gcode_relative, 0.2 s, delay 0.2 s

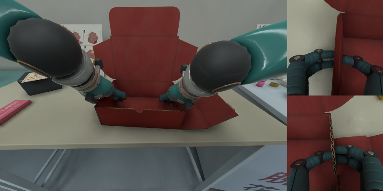R 486 -115 14, 63 -3 -78, -4 -100 0, 0, tips 0 -9 129, 12 6 129, -12 6 131. L 477 122 28, 58 -3 -81, -4 -100 1, 13, tips 0 22 129, 12 -8 127, -12 -9 127. Base. Head 0 35. Camera 195 1 244, 82 0 -57, 0 -100 0

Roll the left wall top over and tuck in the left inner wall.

T1 M100 (middle) 0.0 -0.9 -0.2
T2 G91 G1 X0.0 Y0.1 Z-1.6 A0.0 B0.0 C0.0 S0.0
T2 M100 (thumb) 0.0 -1.0 -0.6
